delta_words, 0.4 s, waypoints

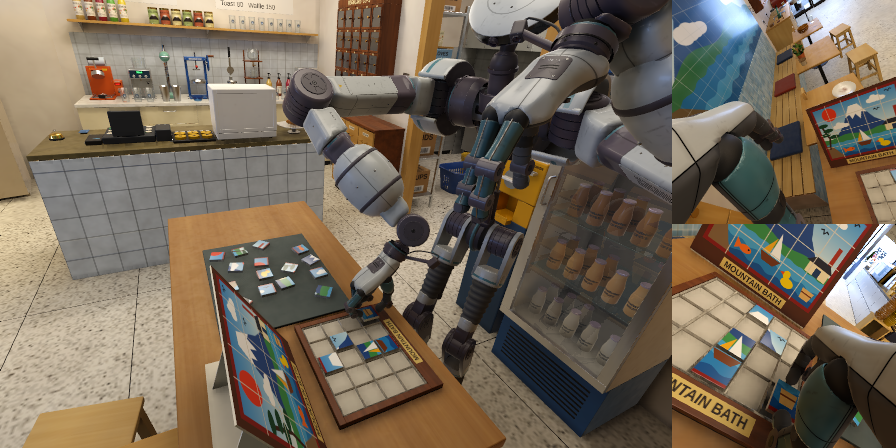R 116 635 704, 0 100 1, -91 0 -41, 23, tips 24 28 134, 25 87 135, 9 55 79. L 220 161 421, 0 100 0, 75 0 66, 119, tips 22 14 152, 30 -130 154, 6 -130 154. Base. Camera 666, 2 47 88, 100 -5 0

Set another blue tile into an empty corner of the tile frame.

R right 1 down 8 near 1 tipaway 0 close 15t501512496i502488495m500500500 L right 0 B500500500
